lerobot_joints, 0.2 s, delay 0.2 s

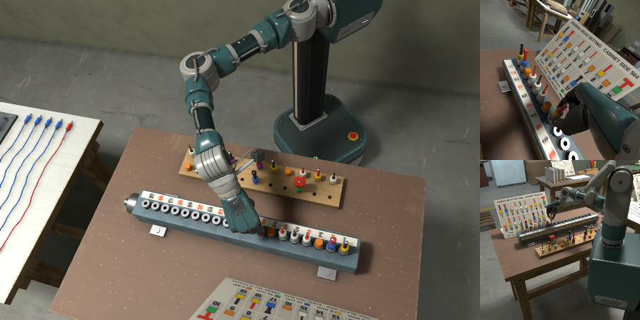R joints 86 92 -79 76 102 -59 -5, 492 -585 931, 7 18 -98, 98 -18 4, 5, tips 15 33 124, 15 62 125, 7 45 62, -10 42 56, -22 42 51. Torso joints 575. Base. Camera 808 -673 1874, -47 13 -87, 49 86 -13
{"j1.pos": 86.2, "j2.pos": 91.7, "j3.pos": -78.6, "j4.pos": 76.3, "j5.pos": 101.9, "j6.pos": -58.9, "j7.pos": -4.7, "grip.pos": 5, "thumb_x.pos": 15.2, "thumb_y.pos": 33.2, "thumb_z.pos": 124.3, "index_x.pos": 15.4, "index_y.pos": 61.6, "index_z.pos": 124.9, "middle_x.pos": 6.7, "middle_y.pos": 44.7, "middle_z.pos": 62.4, "ring_x.pos": -9.8, "ring_y.pos": 42.4, "ring_z.pos": 56.0, "little_x.pos": -22.1, "little_y.pos": 41.9, "little_z.pos": 50.5, "t1.pos": 574.6, "forward.pos": 0.0, "left.pos": 0.0, "turn_left.pos": 0.0}

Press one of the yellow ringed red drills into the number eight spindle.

{"j1.pos": 85.5, "j2.pos": 91.6, "j3.pos": -79.0, "j4.pos": 76.3, "j5.pos": 102.3, "j6.pos": -57.8, "j7.pos": -5.0, "grip.pos": 0, "thumb_x.pos": 18.3, "thumb_y.pos": 60.1, "thumb_z.pos": 113.3, "index_x.pos": 20.3, "index_y.pos": 35.6, "index_z.pos": 112.9, "middle_x.pos": 6.7, "middle_y.pos": 44.8, "middle_z.pos": 62.5, "ring_x.pos": -9.9, "ring_y.pos": 42.6, "ring_z.pos": 55.9, "little_x.pos": -21.8, "little_y.pos": 42.0, "little_z.pos": 50.4, "t1.pos": 574.7, "forward.pos": 0.0, "left.pos": 0.0, "turn_left.pos": 0.0}
